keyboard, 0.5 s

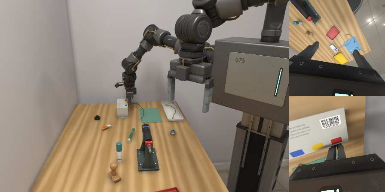R -100 583 1392, -2 97 23, -8 -23 97, 7. L 127 248 599, 0 100 0, 71 0 -71, 110. Base. Camera 635, 0 36 93, 100 0 0

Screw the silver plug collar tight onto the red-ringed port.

R> a1 r1 w4 k30 l2 x3
